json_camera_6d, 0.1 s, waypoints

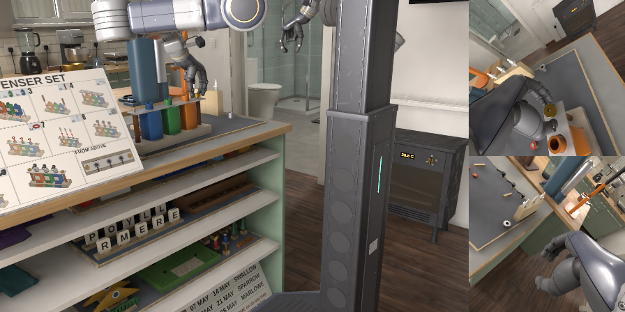R 222 -418 1545, 3 95 32, -87 -13 48, 34, tips 15 22 124, 24 72 126, 6 71 125, -10 40 66, -21 39 59. L -128 -215 1343, 3 95 31, -49 28 -82, 30, tips 14 -24 124, 24 -69 125, 7 -70 125, -10 -41 60, -22 -41 54. Base. Camera 1247, -3 -95 -32
{"right": {"position": [0.222, -0.418, 1.545], "rotation": [-0.493, 0.289, -0.820, -0.869, -0.130, 0.477], "gripper": 0.034, "thumb": [0.015, 0.022, 0.124], "index": [0.024, 0.072, 0.126], "middle": [0.006, 0.071, 0.125], "ring": [-0.010, 0.040, 0.066], "little": [-0.021, 0.039, 0.059]}, "left": {"position": [-0.128, -0.215, 1.343], "rotation": [0.869, 0.125, -0.479, -0.495, 0.282, -0.822], "gripper": 0.030, "thumb": [0.014, -0.024, 0.124], "index": [0.024, -0.069, 0.125], "middle": [0.007, -0.070, 0.125], "ring": [-0.010, -0.041, 0.060], "little": [-0.022, -0.041, 0.054]}, "base": [0.000, 0.000, 0.000]}

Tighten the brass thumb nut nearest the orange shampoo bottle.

{"right": {"position": [0.222, -0.417, 1.546], "rotation": [-0.481, 0.293, -0.827, -0.876, -0.124, 0.465], "gripper": 0.034, "thumb": [0.015, 0.021, 0.124], "index": [0.024, 0.072, 0.126], "middle": [0.006, 0.071, 0.125], "ring": [-0.010, 0.040, 0.066], "little": [-0.021, 0.039, 0.058]}, "left": {"position": [-0.127, -0.214, 1.344], "rotation": [0.998, -0.045, 0.037, 0.049, 0.309, -0.950], "gripper": 0.030, "thumb": [0.014, -0.024, 0.124], "index": [0.024, -0.069, 0.125], "middle": [0.007, -0.070, 0.125], "ring": [-0.010, -0.041, 0.063], "little": [-0.022, -0.039, 0.059]}, "base": [0.001, 0.000, -0.001]}
